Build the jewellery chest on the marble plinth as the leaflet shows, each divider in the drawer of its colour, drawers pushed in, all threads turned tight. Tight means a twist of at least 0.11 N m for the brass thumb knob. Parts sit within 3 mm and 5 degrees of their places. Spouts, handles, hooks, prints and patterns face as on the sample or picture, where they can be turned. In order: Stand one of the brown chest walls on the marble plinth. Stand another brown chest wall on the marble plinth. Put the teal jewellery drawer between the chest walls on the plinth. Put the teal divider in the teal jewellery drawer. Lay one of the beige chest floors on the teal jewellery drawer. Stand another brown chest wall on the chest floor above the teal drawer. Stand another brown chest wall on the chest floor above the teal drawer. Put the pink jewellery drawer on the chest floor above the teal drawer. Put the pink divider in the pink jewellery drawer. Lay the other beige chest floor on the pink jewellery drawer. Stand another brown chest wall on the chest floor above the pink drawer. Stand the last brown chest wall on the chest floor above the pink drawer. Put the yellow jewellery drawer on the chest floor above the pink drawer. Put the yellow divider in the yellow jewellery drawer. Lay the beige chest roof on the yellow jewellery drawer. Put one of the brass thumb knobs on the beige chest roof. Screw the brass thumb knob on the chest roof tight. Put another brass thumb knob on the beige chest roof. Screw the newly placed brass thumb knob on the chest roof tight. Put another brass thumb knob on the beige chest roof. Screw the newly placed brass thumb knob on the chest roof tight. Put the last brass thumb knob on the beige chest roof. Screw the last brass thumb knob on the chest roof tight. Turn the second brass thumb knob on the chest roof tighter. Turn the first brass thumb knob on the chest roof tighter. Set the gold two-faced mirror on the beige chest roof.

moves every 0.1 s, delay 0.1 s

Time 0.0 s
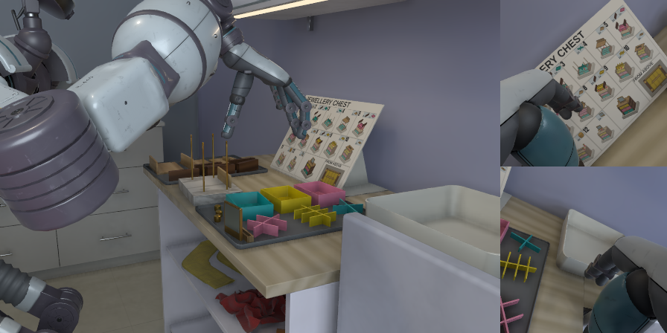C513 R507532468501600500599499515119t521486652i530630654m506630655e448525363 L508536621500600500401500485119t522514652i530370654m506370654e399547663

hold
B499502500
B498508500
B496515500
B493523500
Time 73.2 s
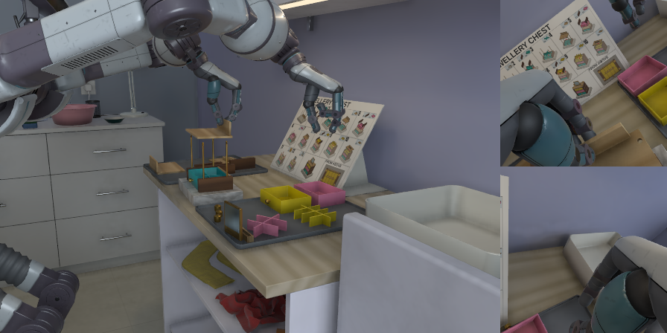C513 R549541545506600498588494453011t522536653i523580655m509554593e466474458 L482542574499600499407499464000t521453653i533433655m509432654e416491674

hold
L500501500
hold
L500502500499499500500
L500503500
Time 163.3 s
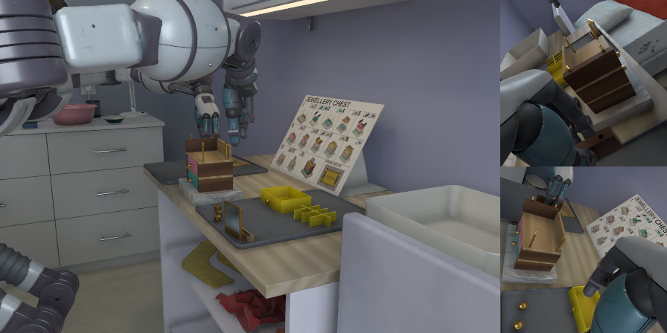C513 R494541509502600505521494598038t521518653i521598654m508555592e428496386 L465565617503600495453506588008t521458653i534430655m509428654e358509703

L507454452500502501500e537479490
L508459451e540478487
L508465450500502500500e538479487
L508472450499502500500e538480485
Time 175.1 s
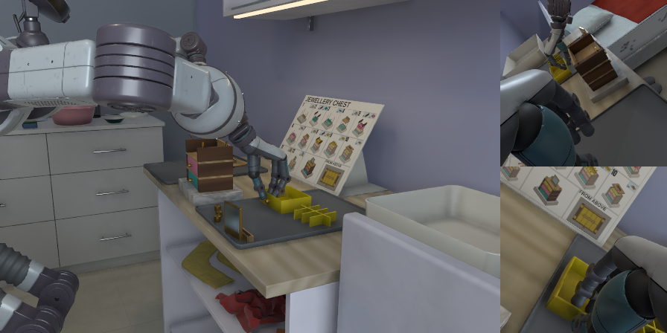C513 R513585541506600503590493543004t522546653i534570655m509570655e458504418 L454542657501600500462500592023t522464653i534420655m509420654e340509704

Rt500501500i500496500m500498500
Rt500509497i499496498m500496498
Rt501518493i498492496m499493495
Rt502524490i497490495m499490494
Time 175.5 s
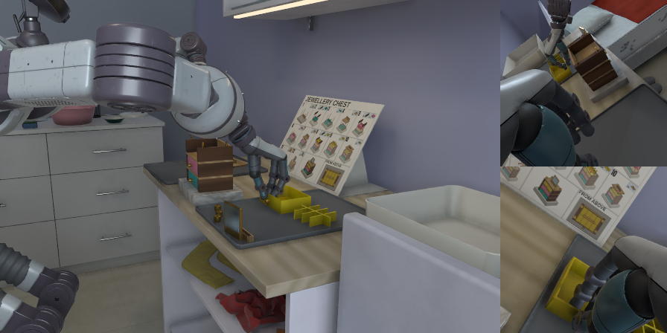C513 R513585541506600503590493543001t522547654i534567655m509568655e458504418 L454542657501600500462500592023t522464653i534420655m509420654e340509704

Rt503522491
Ri498489496m499489495
hold
hold
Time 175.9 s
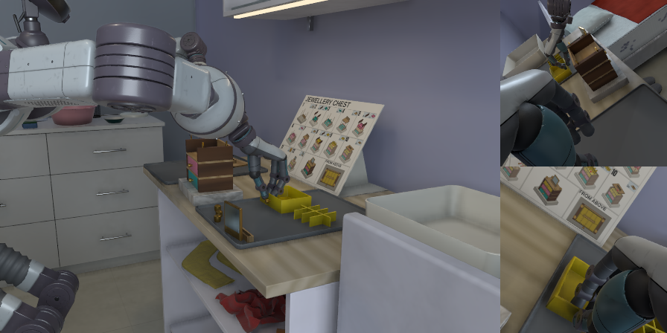C513 R513585541506600503590493543000t522549653i533568654m509568654e458504418 L454542657501600500462500592023t522464653i534420655m509420654e340509704

R500492500
R500482500
R500470500e497482499
R499462501e496477498
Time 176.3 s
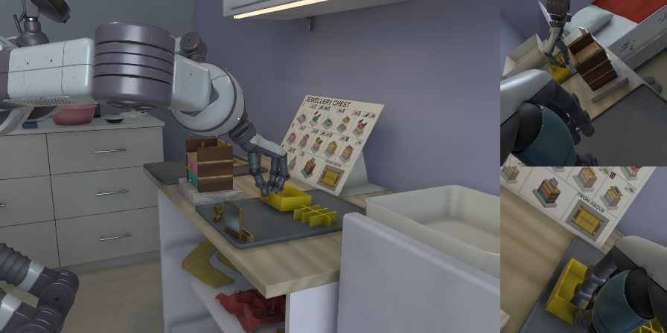C513 R513582541506600503590493543000t522549653i534568655m509568654e457502417 L454542657501600500462500592023t522464653i534420655m509420654e340509704

R493451504e495474499
R485443508501500500500e494472500
R475439513502501499500e494469502
R465444517502502498500e495471503
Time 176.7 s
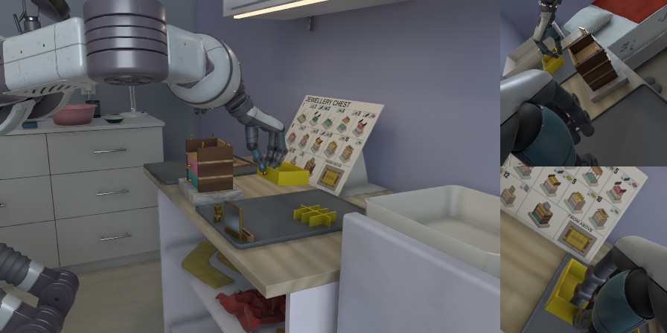C513 R510563542506600504590493543000t522549653i534568655m509568654e455492417 L454542657501600500462500592023t522464653i534420655m509420654e340509704

R455450523503502497500e498473509
R448460527503502497500e502476515
R445470529503503497500e506478521
R444481529503503497500e508478527
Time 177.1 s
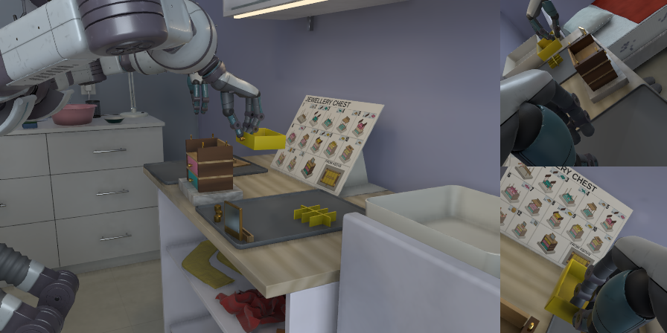C513 R493543551510599508591487540000t522549653i534568655m509568654e454481419 L454542657501600500462500592023t522464653i534420655m509420654e340509704

R444491529504503497500e510480532
R445497528504502497500e512484537
R451502525503502498500e514490539
R459506521502502498500e513492539
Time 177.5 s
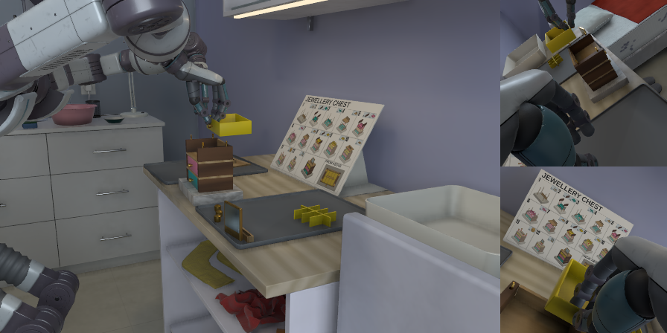C513 R467538564516598514592480535000t522549653i534568655m509568654e459473436 L454542657501600500462500592023t522464653i534420655m509420654e340509704

R470507516e510494532
R479507511501501499500e507496524
R489507506
R496506502
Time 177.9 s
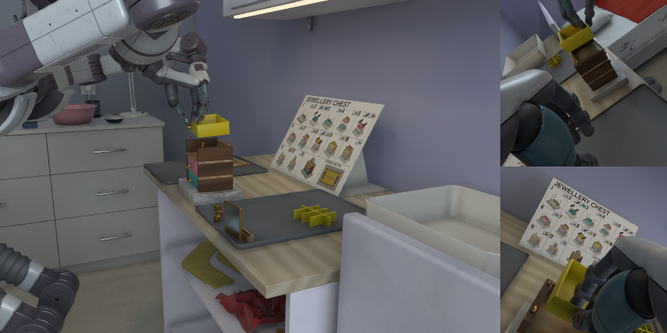C513 R456540569518597515592478533000t522549653i534568655m509568654e462471445 L454542657500600500462500592023t522464653i534420655m509420654e340509704

R499504500i497488495
hold
hold
hold
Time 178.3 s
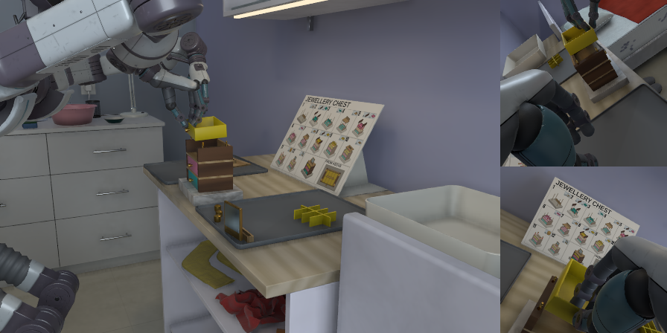C513 R455542570518597515592478533000t522549653i534567655m509568654e463472447 L454542657501600500462500592023t522464653i534420655m509420654e340509704

R501500499
R501501499500500499500
R500503499
R500504499500500498500
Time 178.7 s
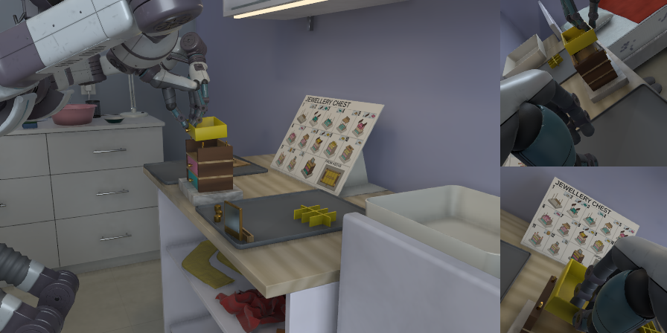C513 R455542570519597515592477533000t522549653i534567654m509568654e463472447 L454542657501600500462500592023t522464653i534420655m509420654e340509704

R500505499
R500506499
R500506500
R500506500
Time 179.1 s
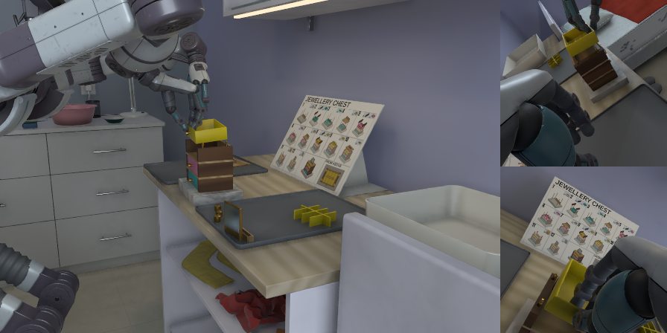C513 R455544569520597515591476533000t522549653i534567654m509568654e464473447 L454542657501600500462500592023t522464653i534420655m509420654e340509704

R500506500
R500505500
R500504500
R500504499
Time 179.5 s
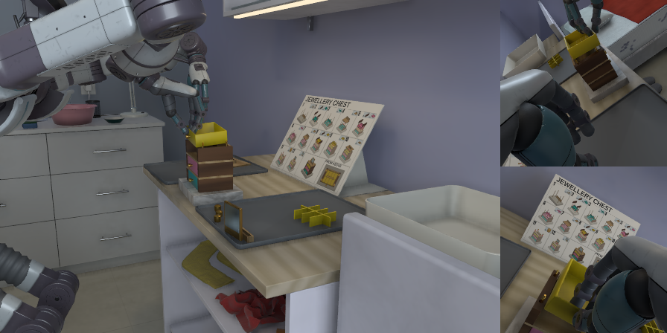C513 R456547569520597515591476533000t522549653i534567654m509568654e464475448 L454542657501600500462500592023t522464653i534420655m509420654e340509704

R501505499
R501505500499500500500
R501505501497500501500e500496507
R501504502495500502500
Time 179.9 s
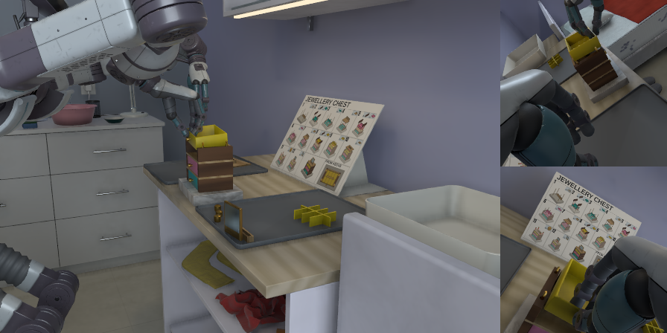C513 R456549569520597515591477533000t522549653i534567654m509568654e465476448 L454542657501600500462500592023t522464653i534420655m509420654e340509704

R501503503495500503500
R501503503495500503500
R501503502496500502500
R501502501497500501500
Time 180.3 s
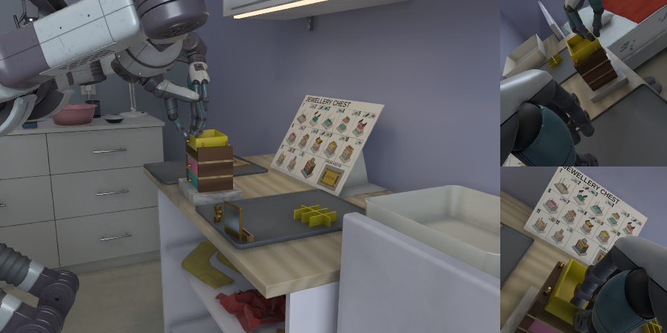C513 R456550570516599507592483534000t522549653i534567654m509568654e465474452 L454542657501600500462500592023t522464653i534420655m509420654e340509704

hold
R500500500499500500500
hold
hold
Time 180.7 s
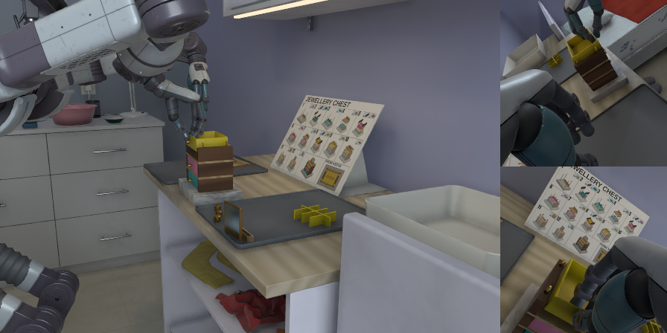C513 R456551570515599505592484535000t522549653i534567654m509568654e465474453 L454542657501600500462500592023t522464653i534420655m509420654e340509704

R500503501t504521492
R501507501
R501510501
R501511501500501500500
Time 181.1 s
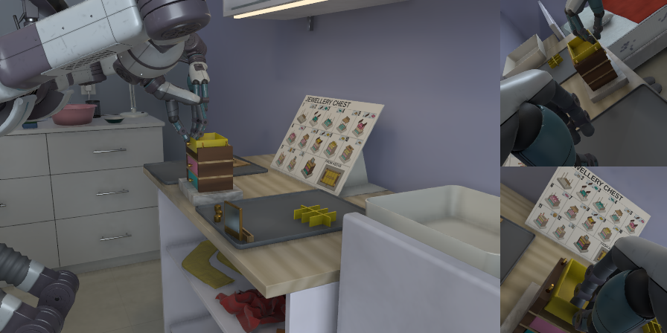C513 R456553570515599505592484535000t522549653i534567654m509568654e466475454 L454542657501600500462500592023t522464653i534420655m509420654e340509704

R501511501e503504504
R502510501e502503504
R502507501
R501504500
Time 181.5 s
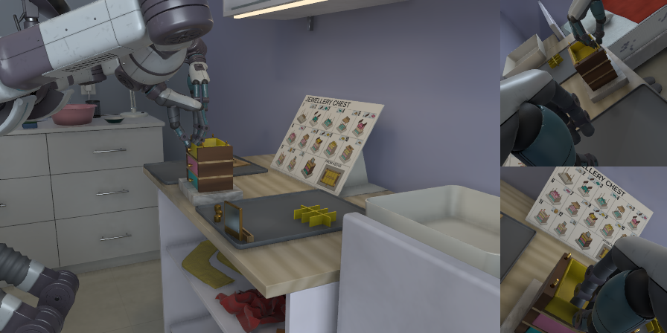C513 R457557571515599505593484534000t522549653i534567654m509568654e467477455 L454542657501600500462500592023t522464653i534420655m509420654e340509704

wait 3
Rt502511497i498494498m499494498
R500500500t500501500i500499500m500499500
R500499500t500499500i500501500m500501500
R500499500
R500498500t500500499i500501499m500501499
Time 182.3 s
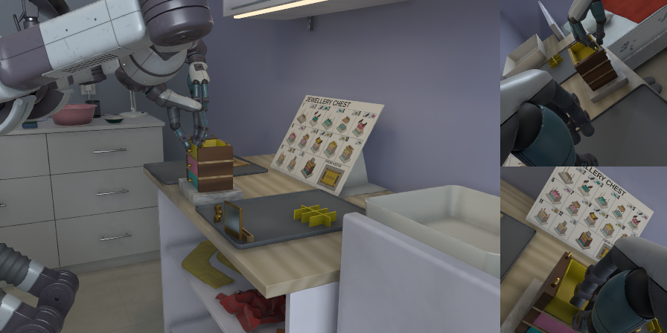C513 R457557571515599505593484534002t522547653i534569655m509569655e467477455 L454542657501600500462500592023t522464653i534420655m509420654e340509704

R500495500t500500499
R500489500t500496500i500505500m500505500
R500483500t500491500i500508500m500507500
R500480500t500492500e494486496
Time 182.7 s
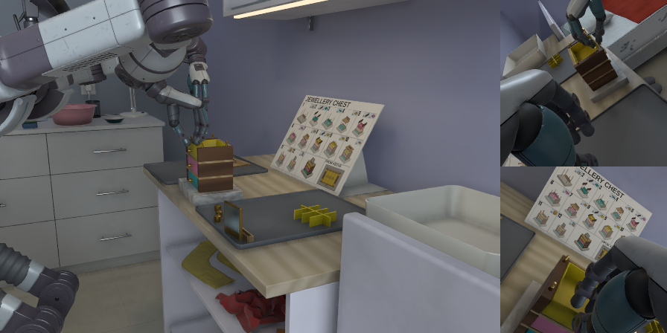C513 R457554571515599505593484534008t522544653i534572654m509573654e467476455 L454542657501600500462500592023t522464653i534420655m509420654e340509704

R500479500t500496500e493485496
R500479500e493486497
R500481500i499500500
R500487500
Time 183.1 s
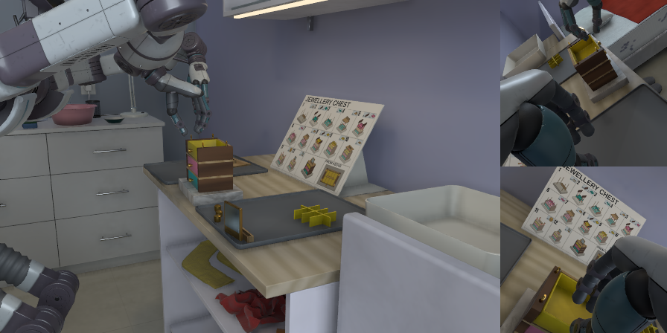C513 R457545571515599505593484534019t522538653i534577654m509577654e464471453 L454542657501600500462500592023t522464653i534420655m509420654e340509704

R500495500
hold
hold
hold
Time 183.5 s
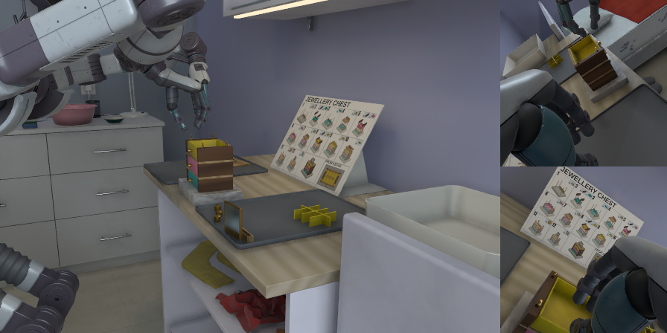C513 R457543571515599505593484534019t522538653i533577654m509577654e463469452 L454542657501600500462500592023t522464653i534420655m509420654e340509704

Ri500500501
Rt499495502i500508503m499496497
Rt499479504i497525504m498483483
Rt500466502i496539501m498476460
Rt501457497i493539496m499487452
Rt501468495i493526494m501497463
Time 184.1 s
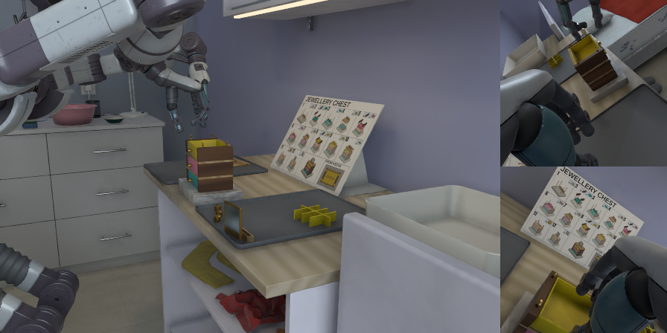C513 R457543571515599505593484534043t521518657i531604659m507558633e463469452 L454542657501600500462500592023t522464653i534420655m509420654e340509704

Ri492512496m501500481
Ri495504498m501499492
hold
hold
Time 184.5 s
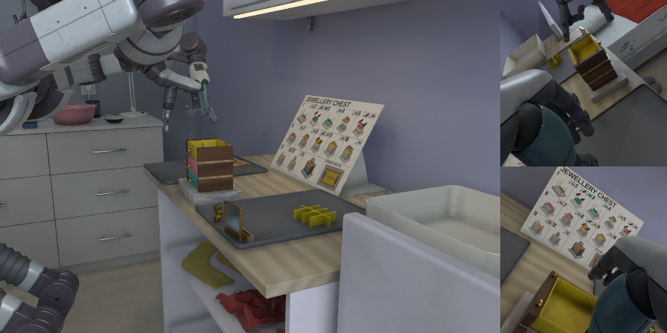C513 R457543571515599505593484534085t522487652i522630653m508554594e463469452 L454542657501600500462500592023t522464653i534420655m509420654e340509704

hold
hold
R507500495500495501500t500507502i500498501
R515500490499490501500t500511501i500495500
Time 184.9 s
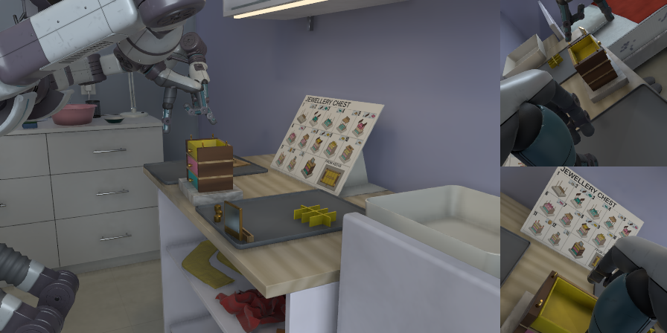C513 R458543571515599505592484536081t522488652i521624655m508554593e463470450 L453542658501600500462500592023t522464653i534420655m509420654e340509704

R525500482500483501500t500513501i500492500e488517447
R531500477500478501500t500511500i500491499e482520436
R537500472500474502500t500510500i500491500e476524429
R540500471500472502500i500495500e472517437
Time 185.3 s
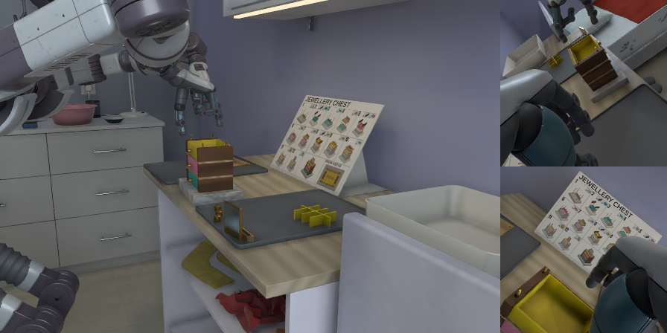C513 R467543564512599507581486557062t522502653i522613654m508554593e459475434 L454542657501600500462501592023t522464653i534420655m509420654e340509704

R541501472500472502500t500505500i500495500e474514449
R537503475500475501500t499506500i500494500m500500499e480514462
R534505477500477501500t500501500i500499500m500500499e486515473
R533507478500477501500i499500500m500501500e491517480
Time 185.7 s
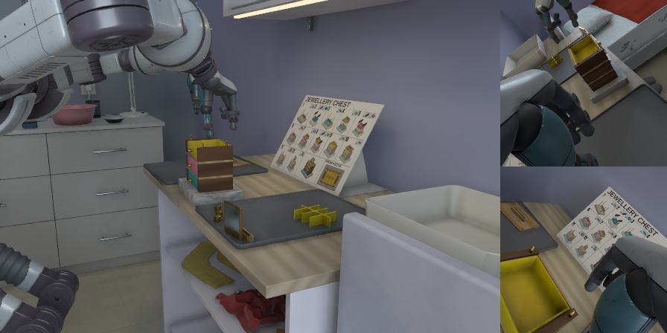C513 R483544553508599509555489583050t521510653i522606655m508554593e450481413 L453542657501600500462500592023t522464653i534420655m509420654e340509704

R534508478501477501500t500499500i500501500m500500501e497530485
R533511478500477501500e504546490
R533515477499477501500e507547496
R535518476499475501500e509539503
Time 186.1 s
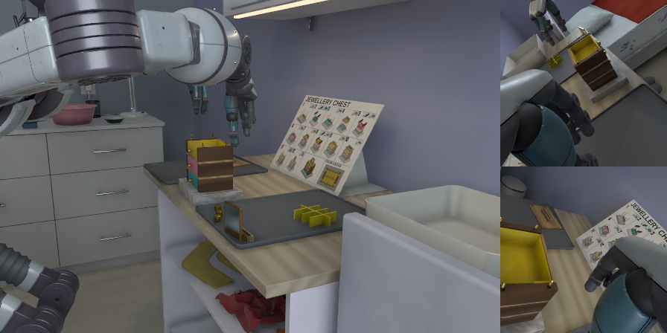C513 R496548544503599510526489596052t522509653i522607655m508554593e448493407 L453542657501600500462500592023t522464653i534420655m509420654e340509704

R537522475499474500500e512531511
R540525473499471500500e515529517
R545528470498468500500e520527527
R548532467498466500500e525525537
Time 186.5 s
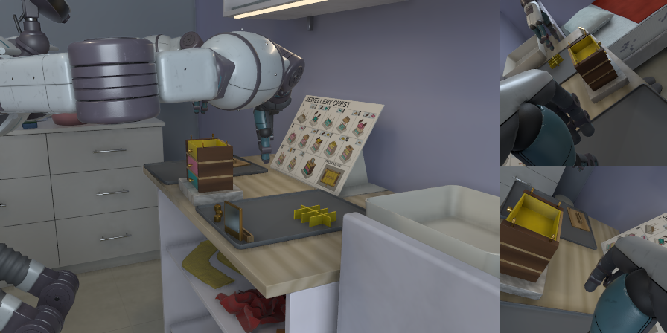C513 R512556533499600509488491599052t522509653i522607655m508554593e453507410 L453542657501600500462500592023t522464653i534420655m509420654e340509704

R551534467498465499500e528521546
R549534468497466499500e528516552
R542534472497469498500e526513553
R534531478497475498500e521509549
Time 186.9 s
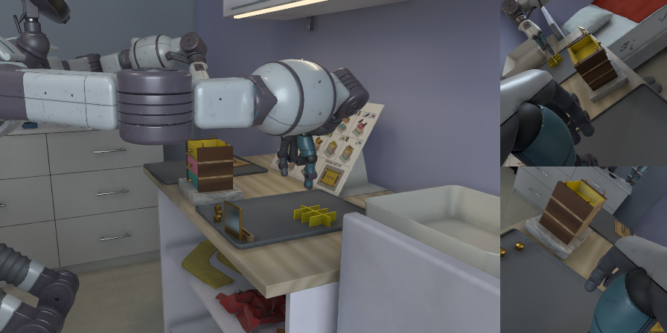C513 R531571519496600507444492582052t522509653i522607655m508554593e463517427 L454543657501600500462500592023t522464653i534420655m509420654e340509704

R525527483497481498500e516506541
R517522488497488499500e510501530
R509517494497494499500e505499517
R503510498
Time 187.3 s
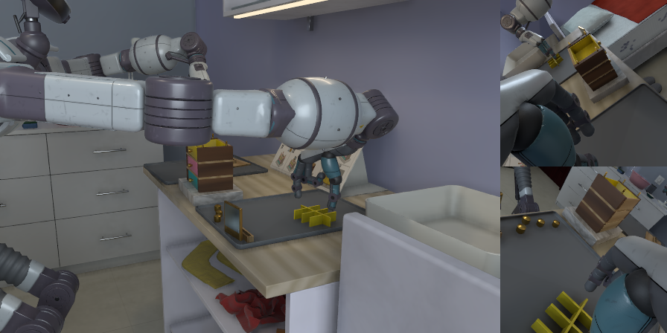C513 R541582513496600505426493567052t522509653i522607655m508554593e470521444 L454542657501600500462500592023t522464653i534420655m509420654e340509704

R500505500
R500501500
hold
hold
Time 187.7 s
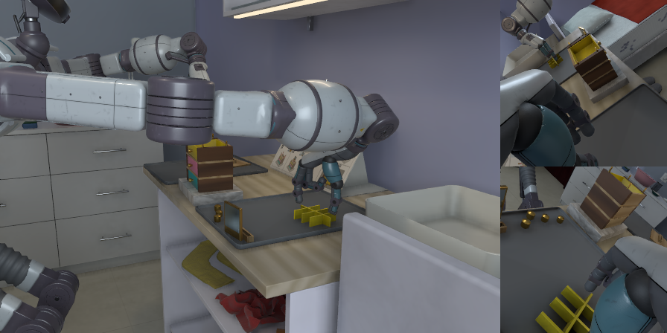C513 R541583513496600504426495567052t522509653i522607655m508554593e470521445 L454542657501600500462500592023t522464653i534420655m509420654e340509704

R500501500
R500503500
R500505500
R500506500500500499500
R500506500
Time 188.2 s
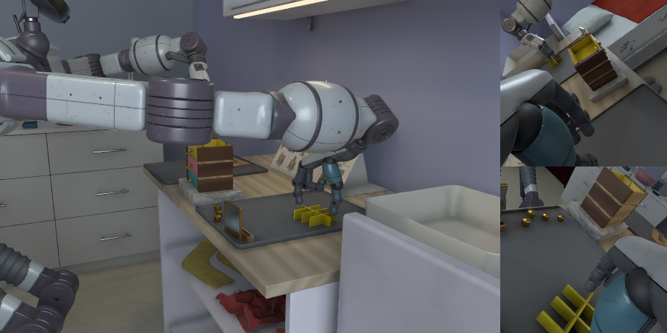C513 R541584513497600504426495567052t522509653i522607655m508554593e470522445 L454542657501600500462500592023t522464653i534420655m509420654e340509704

R500506499
R500506500
R500506500
R500506500
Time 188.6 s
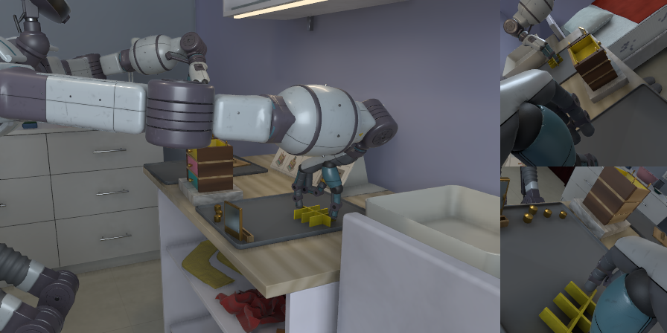C513 R541587513497600504426496567052t522509653i522607655m508554593e470523444 L454542657501600500462500592023t522464653i534420655m509420654e340509704

R500505499
hold
R500500500
hold
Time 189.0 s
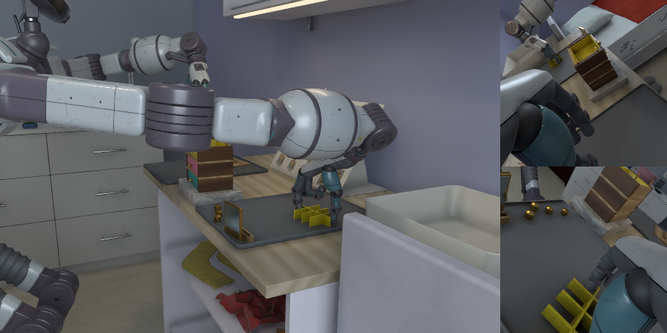C513 R541589513497600504426496567052t522509653i522607655m508554593e470524444 L454542657501600500462500592023t522464653i534420655m509420654e340509704

Rt500501500
Rt500504500i500496500
Rt500506500i500495500
Ri500495500
Rt500505500i500495500
Rt500504500i500495500
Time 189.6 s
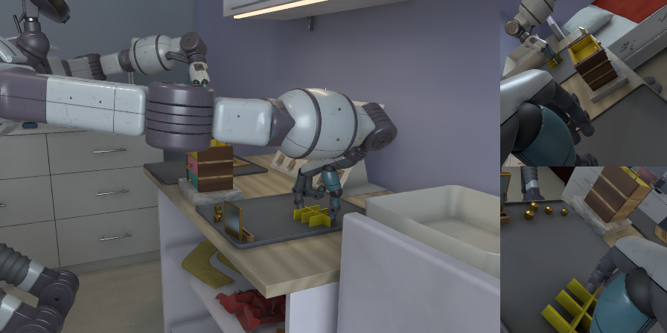C513 R541589513497600504426496567044t522514653i522602655m508554593e470524444 L454542657501600500462500592023t522464653i534420655m509420654e340509704

Rt500504500i499500500
Ri500496500m500500499
Rt500510499i501490499m500500496
Rt501515498i502483498
Rt501515498m500500496
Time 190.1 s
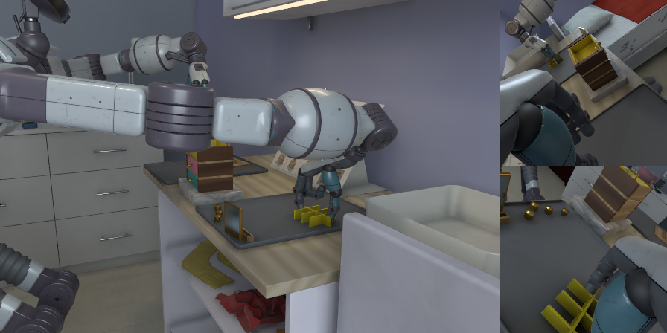C513 R541589513497600504426496567041t521516653i521600655m508554592e470524444 L454542657501600500462500592023t522464653i534420655m509420654e340509704

Rt501517498i502482498m500500496
Rm500500496
Rm500500496
hold
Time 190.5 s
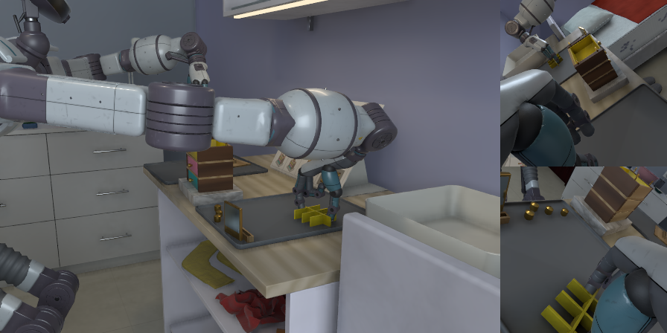C513 R541589513497600504426496567040t521517653i521599654m508554586e470524444 L454542657501600500462500592023t522464653i534420655m509420654e340509704

Rt501518498m500500496
R497496503
R491489507m500500496
R485480513500501501500
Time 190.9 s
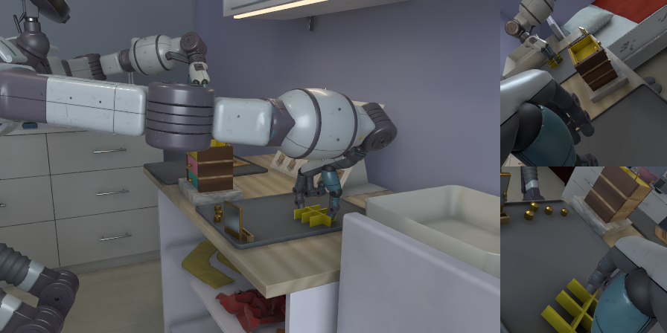C513 R540588513497600503426496567040t521517653i521599654m508555581e469523443 L454542657501600500462500592023t522464653i534420655m509420654e340509704

R479474517500502501500m500501498e496487486
R473467522500502502500e496483486
R468461526501503502500e495482484
R464456530501503502500e495482486
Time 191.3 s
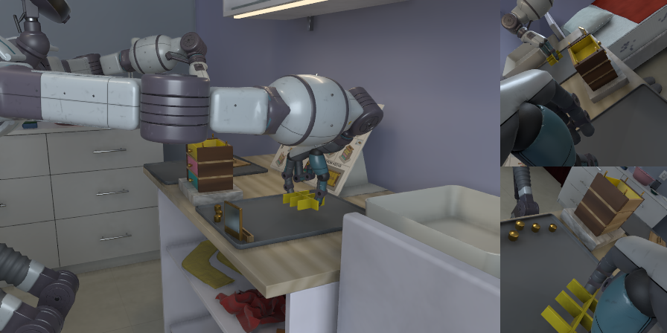C513 R533578520497600503427495568040t521517653i521599654m508555579e468519439 L454542657501600500462500592023t522464653i534420655m509420654e340509704

R461452532501503502500e496481489
R459452534501503503500e497481493
R459455534501504503500e498483495
R459461535501504503500e498484497
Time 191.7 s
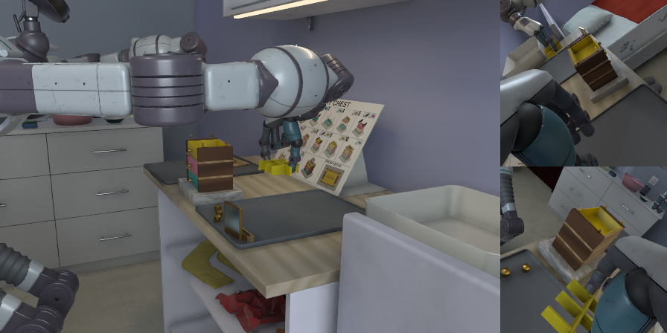C513 R517560532495600504430494571040t521517653i521599654m508555579e466511434 L453542657501600500462500592023t522464653i534420655m509420654e340509704

R459466535501504503500e498485498
R458473535502503503500e500487502
R458482534502503503500e501494503
R459489534501503503500e501495504
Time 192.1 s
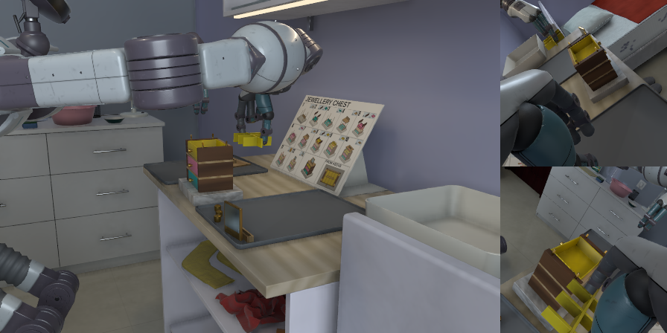C513 R500546546492600505434491575040t521517653i521599654m508555579e466504434 L454542657500600500462500592023t522464653i534420655m509420654e340509704

R459495534501504503500e502496506
R461499533502504503500e503498508
R463504530502503503500e503502507
R469507526501503502500
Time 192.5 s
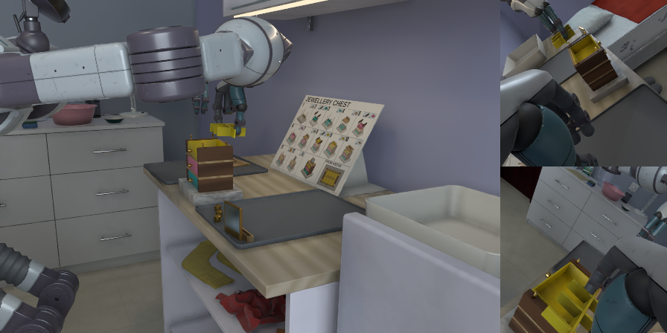C513 R483542560489599506438488578040t521517653i521599654m508555579e466502436 L454542657501600500462500592023t522464653i534420655m509420654e340509704

R474508522501502502500
R480509517501502501500
R486510512
R491509507501501501500
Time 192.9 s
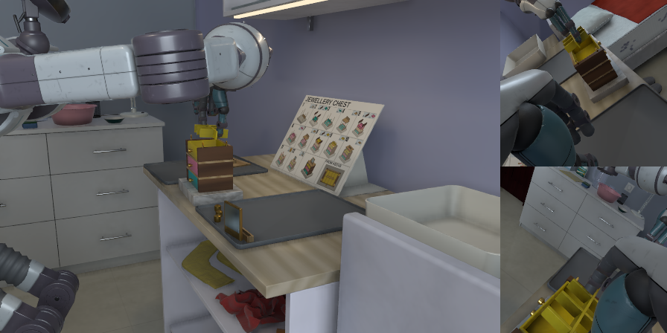C513 R472545569487599507441487580040t521517653i521599654m508555579e468503439 L454542657501600500462500592023t522464653i534420655m509420654e340509704

R496509503
R499506501e500500500
R500503500e500499500
Re500499500
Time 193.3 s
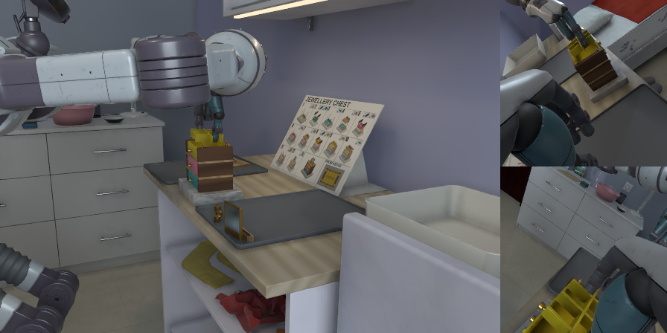C513 R469549571486599508442486580040t521517653i521599654m508555579e468505440 L454542657501600500462500592023t522464653i534420655m509420654e340509704

hold
hold
hold
R501501500
R501502499
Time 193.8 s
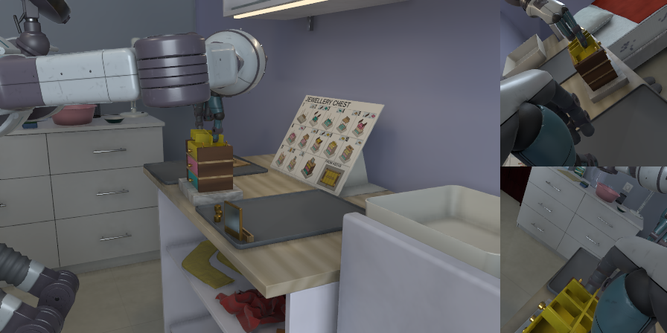C513 R469549571486599508442485580040t521517653i521599654m508555579e468504440 L454542657501600500462500592023t522464653i534420655m509420654e340509704

R501503499
R501504499
R502505499
R502505499500501499500
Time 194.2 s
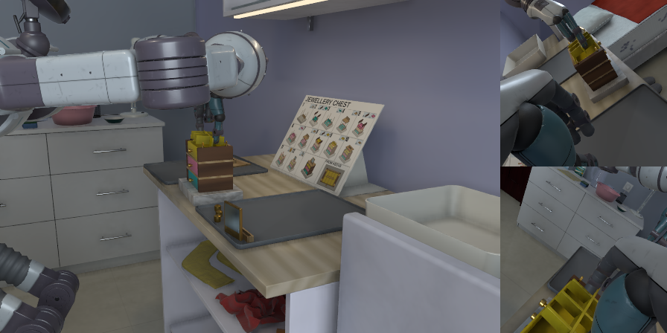C513 R470550571486599508442485580040t521517653i521599654m508555579e468505440 L454542657501600500462500592023t522464653i534420655m509420654e340509704

R501505500499501498500
R500504500499500497500
R499504500499500496500
R498504500498500495500
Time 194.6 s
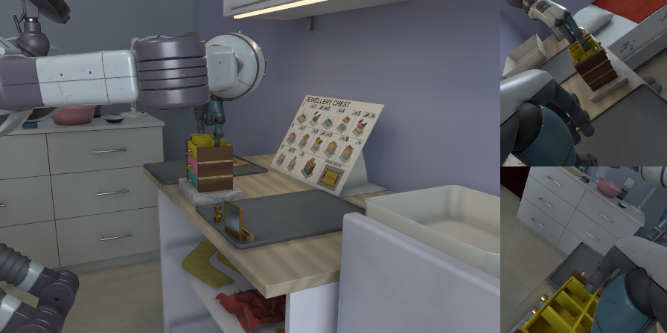C513 R470552571489599507442488581040t521517653i521599654m508555579e468505439 L454542657501600500462500592023t522464653i534420655m509420654e340509704

R498503501498500494500
R498502501498500495500
R498501501499500496500
R499501501499500497500
